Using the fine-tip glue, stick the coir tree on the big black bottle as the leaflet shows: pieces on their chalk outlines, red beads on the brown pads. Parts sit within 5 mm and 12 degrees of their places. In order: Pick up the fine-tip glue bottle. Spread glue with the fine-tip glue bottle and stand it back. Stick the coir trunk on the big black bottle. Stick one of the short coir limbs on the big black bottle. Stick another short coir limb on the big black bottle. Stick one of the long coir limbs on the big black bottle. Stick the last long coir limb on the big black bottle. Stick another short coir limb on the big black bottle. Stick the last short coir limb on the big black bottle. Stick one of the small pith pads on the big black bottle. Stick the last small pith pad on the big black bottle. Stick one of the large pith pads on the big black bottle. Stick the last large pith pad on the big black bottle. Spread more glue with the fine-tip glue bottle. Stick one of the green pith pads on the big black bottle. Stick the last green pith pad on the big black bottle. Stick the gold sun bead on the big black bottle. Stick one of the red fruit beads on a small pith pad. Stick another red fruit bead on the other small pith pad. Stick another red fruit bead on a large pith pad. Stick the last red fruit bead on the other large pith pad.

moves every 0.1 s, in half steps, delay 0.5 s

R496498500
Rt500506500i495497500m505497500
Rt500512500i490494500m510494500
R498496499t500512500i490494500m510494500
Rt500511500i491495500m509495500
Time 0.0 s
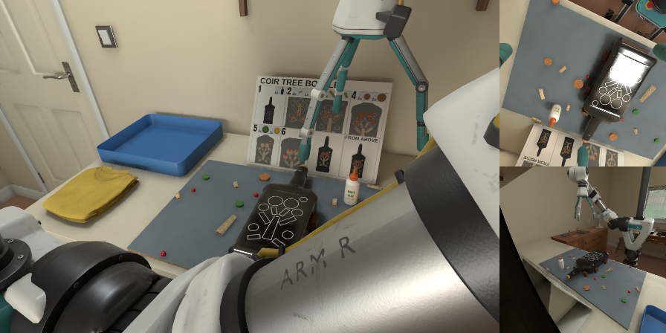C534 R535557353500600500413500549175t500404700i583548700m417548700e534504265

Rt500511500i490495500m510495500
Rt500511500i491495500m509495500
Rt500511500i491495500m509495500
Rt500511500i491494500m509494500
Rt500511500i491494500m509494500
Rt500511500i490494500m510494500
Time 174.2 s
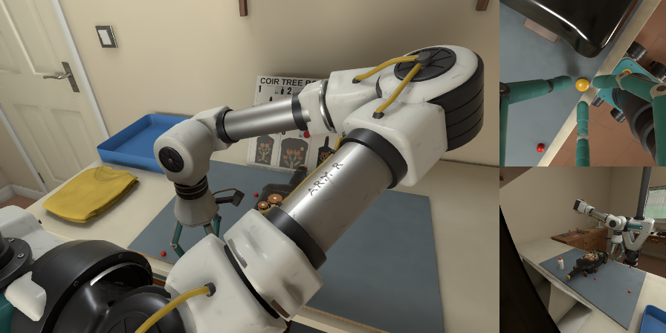C534 R466636358500600500462500408029t500479699i518510699m482511699e546536331

Rt500506498i493497498m507496498
Rt500505499
R497498501t500503499i496498499
Rt500502500i498498500m502499500
Ri498498500
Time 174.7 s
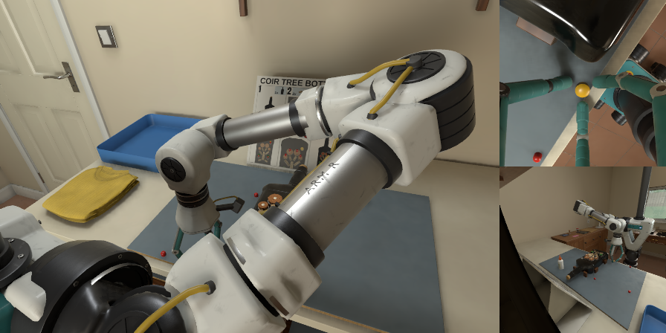C534 R466639358500600500462500408029t500479699i518510699m482510699e545537333

Rt500502500m503499500
Rt500503499i497498499m503498499
Rt500503500i496498499
R498490499
R498474499
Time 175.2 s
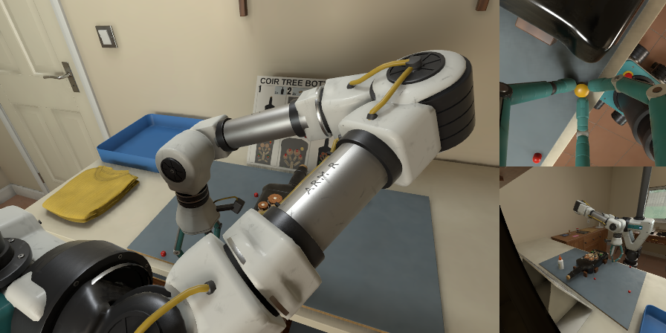C534 R466639358500600500462500408016t500484698i512507698m488507698e545537333

R503444502500506500500t500503499m503498499
R512408508500516500500
R532384520500528500500
R556376535500538500500e528466411
R583388553500546500500e530480412
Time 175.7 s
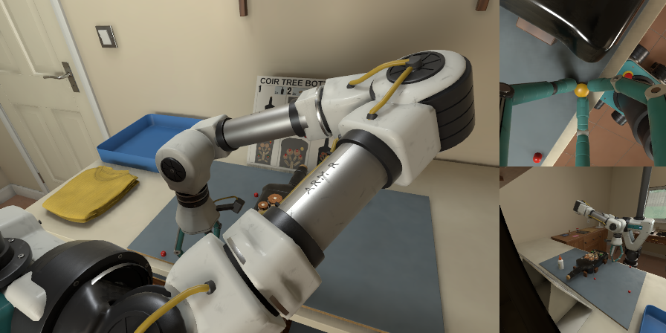C534 R466639358500600500462500408015t500485699i511507698m488507698e546537332

R606408568500552500500e529494421
R623432576498554499500e527508439
R633454582498556499500e522512455
R634474583498556499500
R636492584501552498500
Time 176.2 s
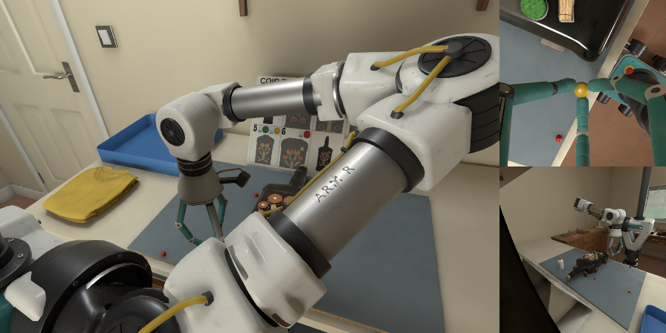C534 R473619362500600500447500415015t500485698i511507698m488507698e550530318

R634510580501546498500
R625526575502538497500
R599536561502526497500
R566540542502514497500
R535532523e505516508
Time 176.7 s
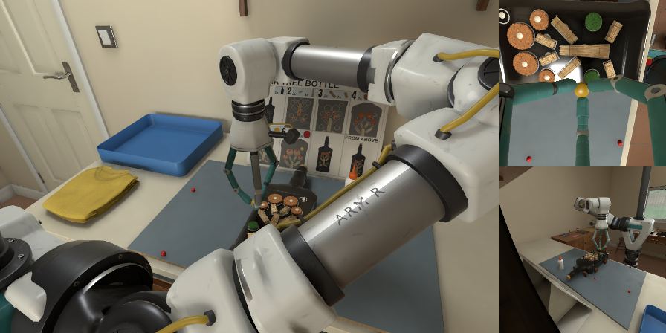C534 R500607379499600499418499443015t500485698i511507698m488507698e554532308

R513518509e501504503
hold
hold
hold
R494510501
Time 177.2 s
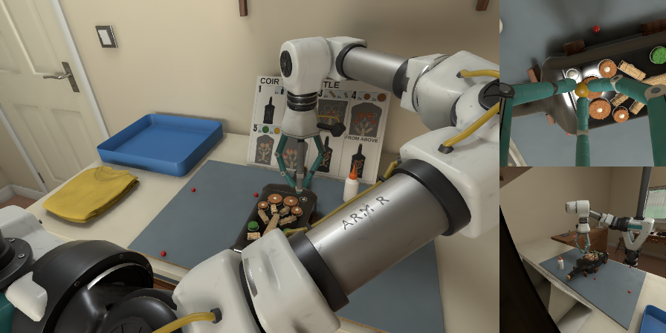C534 R521612392499600500407499462015t500485698i511507698m488507698e556537310

R494522501
R496530500
R497526501
R498520499500502500500
R498514499
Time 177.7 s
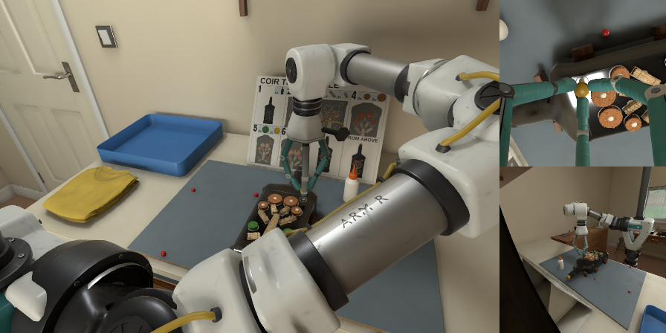C534 R524615393500600500407500463015t500485698i511507698m488507698e556537310

hold
Ri497499499m502499499
Rt500501500i499500500m501500500
R496496500t500499500i501500500m499500500
Rt500498500m499500500
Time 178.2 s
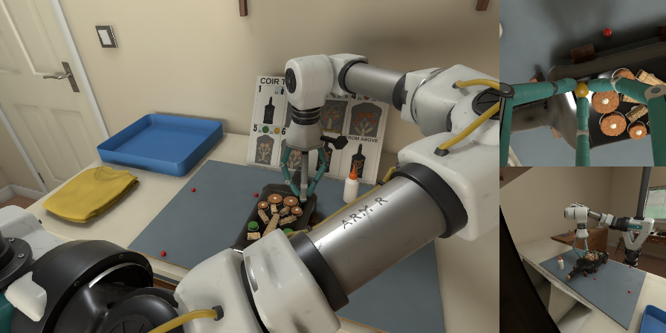C534 R523621394500600500407500463015t500485698i511507698m488507698e557540311

Ri501500500
hold
hold
R498476499500498500500t500499501i502501501m498501501
R499452497503492499500i503502501m497502501
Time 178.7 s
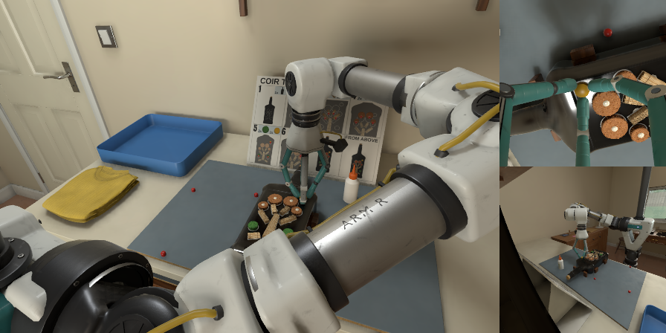C534 R523621393500600500407500464016t500485698i511508698m488507698e557540311

R499414494512478500500t500499501i503502501
R499384490522460502500t500502501i499499501m501500501
R503362481534440503500t500505500i497498500m503498500e516492411
R508356472540428500500t500506500i496497500m504498500e520502394
R513374461543428496500i497498500m504498500
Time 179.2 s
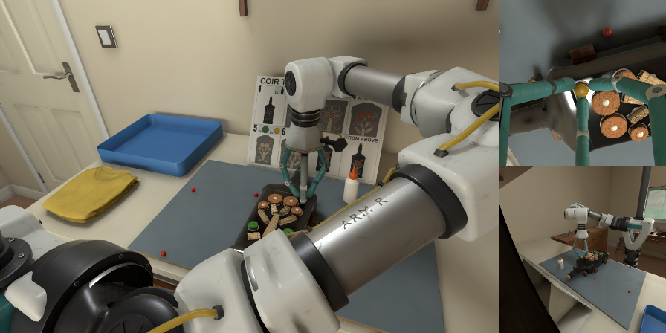C534 R523621393500600500407500463018t500483699i513508698m487507698e557540311

R517404451540432493500t500504498i495497498m505497498
R521464445537438490500t500501500i499499500m501499500
R523520441539438487500m500500501
R522580443545432481500
R519618448552426474500t500499500
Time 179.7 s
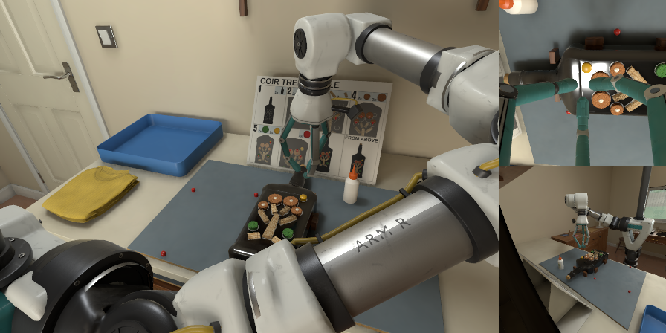C534 R524594392495598520426510433013t500488700i512507699m488507699e560537293

R515644458556426467500
R509652468556432464500
R505644477549444467500
R501630484539458473500
R498600492525476483500
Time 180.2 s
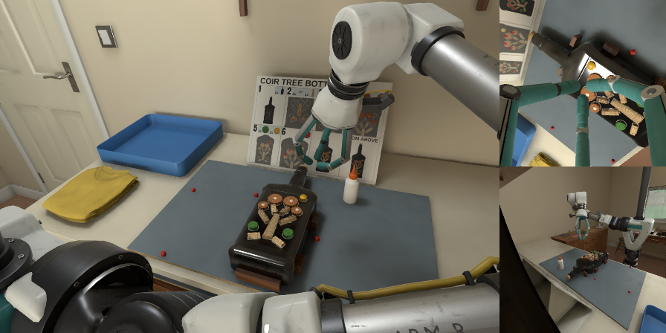C534 R529594382488588545468540414010t500489700i510505699m490506700e564557265

R496572495
R498540499
hold
hold
hold
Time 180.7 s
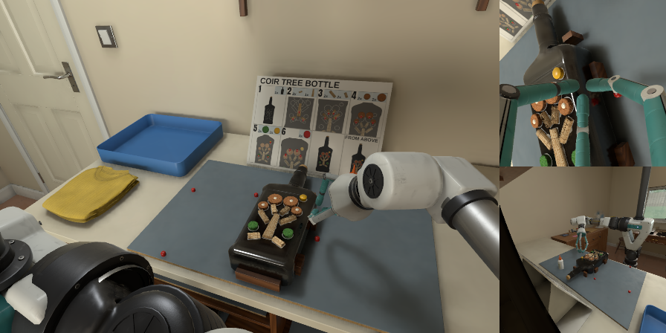C534 R531621378481572566513569429010t500488699i510505699m490506700e559574243

hold
R490512505
R482526510
R482536510
R490534505
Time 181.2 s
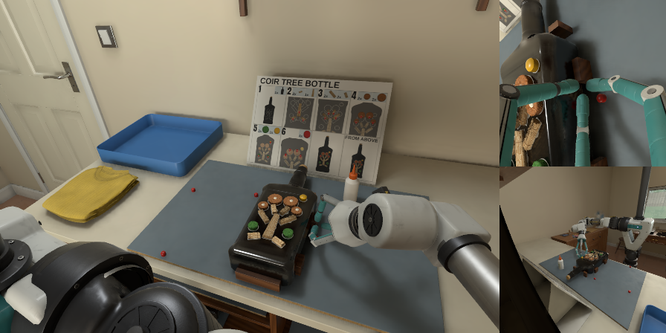C534 R531630378481569569518572433010t500488699i510505699m490506700e557576239

R494528501
R497520501
hold
R497504498
R500498493
R504498486
